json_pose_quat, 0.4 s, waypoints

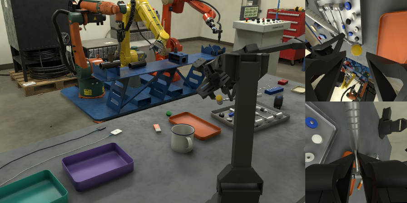R 363 -11 138, -37 63 -68, -21 65 73, 7. L 387 51 168, 22 -65 -73, 37 75 -55, 40. Camera -165 997 582, 64 -66 -39, -72 -70 1
{"right": {"position": [0.363, -0.011, 0.138], "rotation": [0.134, 0.175, -0.899, -0.379], "gripper": 0.007}, "left": {"position": [0.387, 0.051, 0.168], "rotation": [0.172, 0.141, 0.919, -0.326], "gripper": 0.040}}

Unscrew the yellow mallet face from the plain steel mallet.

{"right": {"rotation": [0.134, 0.174, -0.899, -0.379], "gripper": 0.000}, "left": {"position": [0.388, 0.040, 0.161], "rotation": [0.180, 0.145, 0.912, -0.339]}}
